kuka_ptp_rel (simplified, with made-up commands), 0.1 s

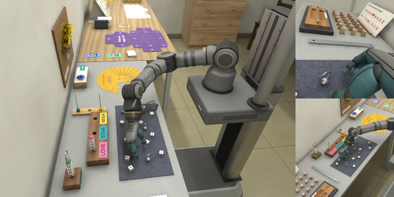R joints 28 107 95 88 96 -55 -173, 464 308 38, -38 27 -88, 58 82 0, 27, tips 13 12 105, 12 66 106, 5 37 62. Torso joints 539. Camera 546 812 665, -15 -78 -60, -99 15 5

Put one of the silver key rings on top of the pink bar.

PTP_REL {A1 -0.05, A2 0.00, A3 0.53, A4 0.12, A5 -0.17, A6 -0.50, A7 0.27}
GRIP(27.1)
SET_torso({t1 -3.2})
